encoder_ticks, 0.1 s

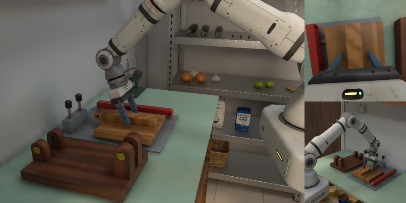R joints 16 55 80 -2 65 -4, 596 -163 64, -34 6 -94, 19 98 0, 76. Torso joints 502. Base. Camera 434 748 489, 9 -93 -37, -100 -10 1
2231,2673,2963,2023,2782,2006,76,502,0,0,2048

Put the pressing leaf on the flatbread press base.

2232,2677,2965,2023,2776,2005,76,502,0,0,2048
